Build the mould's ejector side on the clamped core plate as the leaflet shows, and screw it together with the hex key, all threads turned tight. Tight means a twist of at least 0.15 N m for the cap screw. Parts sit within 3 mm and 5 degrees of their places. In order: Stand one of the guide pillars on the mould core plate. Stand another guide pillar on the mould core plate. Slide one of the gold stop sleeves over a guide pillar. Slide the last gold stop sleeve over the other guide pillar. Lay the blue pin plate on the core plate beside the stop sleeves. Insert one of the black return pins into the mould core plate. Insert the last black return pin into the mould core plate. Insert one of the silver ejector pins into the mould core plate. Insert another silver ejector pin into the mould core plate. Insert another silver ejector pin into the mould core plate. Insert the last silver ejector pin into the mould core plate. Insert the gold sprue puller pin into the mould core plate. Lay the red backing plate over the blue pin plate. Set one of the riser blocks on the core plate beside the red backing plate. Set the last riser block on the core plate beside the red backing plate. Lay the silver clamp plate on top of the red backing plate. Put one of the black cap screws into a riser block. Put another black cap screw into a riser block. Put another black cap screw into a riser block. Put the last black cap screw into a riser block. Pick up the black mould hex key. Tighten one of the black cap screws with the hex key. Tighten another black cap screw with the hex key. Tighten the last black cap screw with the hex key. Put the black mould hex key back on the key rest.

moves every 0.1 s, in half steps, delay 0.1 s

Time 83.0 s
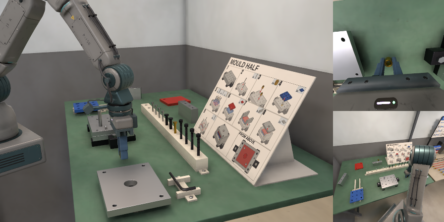C516 R466600466500600500468500595021e413476492

R459442574
R457444577
R457444577
R457444577
R458444579
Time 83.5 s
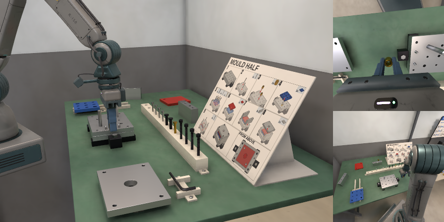C516 R456585484500600500468500595021e393466499

R458444579
R459446576
R462452572
R467464563
R477488544
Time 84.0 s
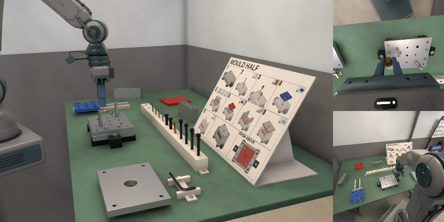C516 R445571504500600499468501595021e375460499

R485510524
R494514510
R498506502502500500500
hold
hold
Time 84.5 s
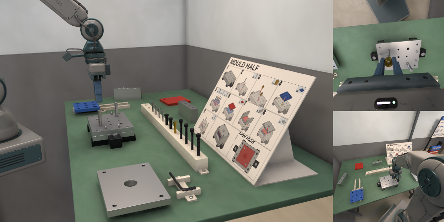C516 R441571510500600500468500595021e372460499

hold
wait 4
R500514502
R498528502
R496534501498500500500
R496530501
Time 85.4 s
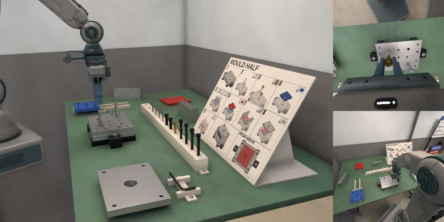C516 R441573511500600500468500595021e374460499

R498522500
R500514500
R500512498
R500516500
R500532500
